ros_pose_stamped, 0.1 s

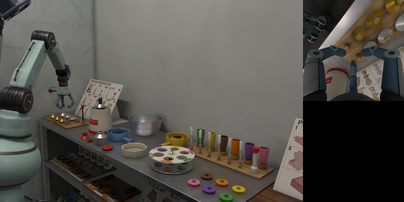R 380 340 116, 0 -1 -100, 97 25 0, 39, tips 0 -28 132, 24 14 132, -24 14 132. Base. Camera -517 -1433 567, 68 71 -20, 72 -69 1
pose: {position: {x: 0.3804, y: 0.3403, z: 0.1156}, orientation: {x: 0.611, y: 0.792, z: -0.003, w: 0.002}}
gripper: {position: 0.0394}
thumb: {thumb_x: 0.0000, thumb_y: -0.0278, thumb_z: 0.1323}
index: {index_x: 0.0241, index_y: 0.0136, index_z: 0.1323}
middle: {middle_x: -0.0239, middle_y: 0.0137, middle_z: 0.1322}
base: {forward: 0.0000, left: 0.0000, turn_left: 0.000}

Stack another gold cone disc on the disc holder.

pose: {position: {x: 0.3710, y: 0.3662, z: 0.0821}, orientation: {x: 0.610, y: 0.792, z: 0.001, w: 0.000}}
gripper: {position: 0.0393}
thumb: {thumb_x: 0.0000, thumb_y: -0.0280, thumb_z: 0.1323}
index: {index_x: 0.0243, index_y: 0.0136, index_z: 0.1322}
middle: {middle_x: -0.0240, middle_y: 0.0137, middle_z: 0.1321}
base: {forward: 0.0002, left: -0.0002, turn_left: 0.000}
